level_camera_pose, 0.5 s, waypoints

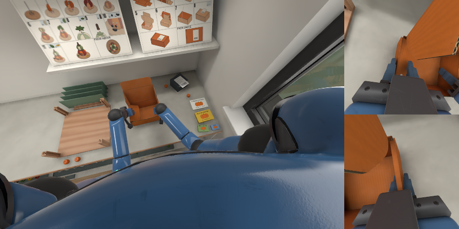R -98 803 446, -13 88 46, 96 0 27, 14. L -305 744 390, -1 85 52, 95 -16 28, 32. Base. Camera 830, 0 89 45, 100 0 0
R475701361487588546596500527014 L424686347499585552595484528032 B500500500

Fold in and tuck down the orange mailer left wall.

R475703362486587548596500527010 L424690348487587548596499528032
